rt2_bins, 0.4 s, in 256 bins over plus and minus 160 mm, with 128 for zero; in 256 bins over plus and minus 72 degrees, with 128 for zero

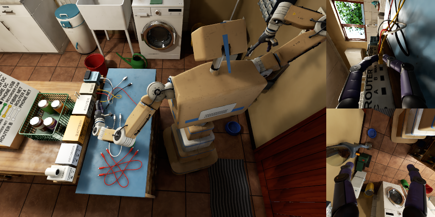R 227 -439 266, 0 0 -100, 0 100 0, 126, tips 0 -74 146, 0 74 147. L 255 662 57, 99 -3 -11, -11 -9 -99, 7, tips 0 12 146, 0 -11 146. Base. Camera -453 344 1077, 47 -9 -88, -24 -97 -3

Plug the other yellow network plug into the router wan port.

0 128 128 128 128 128 128 0 128 128 128 128 128 128 130 135 127 130 127 127 255 128 128 128 128 128 128 128 128 128
